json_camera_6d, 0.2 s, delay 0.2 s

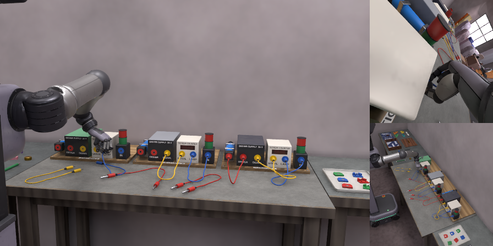R -331 128 1565, -1 98 21, 95 7 -30, 0, tips 12 31 90, 16 44 92, 6 38 52, -8 36 47. Base. Camera 469, 1 -98 -19
{"arm": {"position": [-0.331, 0.128, 1.565], "rotation": [0.311, -0.199, 0.929, 0.950, 0.075, -0.302], "gripper": 0.000, "thumb": [0.012, 0.031, 0.090], "index": [0.016, 0.044, 0.092], "middle": [0.006, 0.038, 0.052], "ring": [-0.008, 0.036, 0.047]}, "base": [0.000, 0.000, 0.000]}

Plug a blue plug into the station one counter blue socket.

{"arm": {"position": [-0.334, 0.123, 1.578], "rotation": [0.310, -0.201, 0.929, 0.951, 0.075, -0.301], "gripper": 0.000, "thumb": [0.017, 0.047, 0.081], "index": [0.020, 0.028, 0.080], "middle": [0.006, 0.038, 0.052], "ring": [-0.008, 0.036, 0.046]}, "base": [0.000, 0.000, 0.000]}
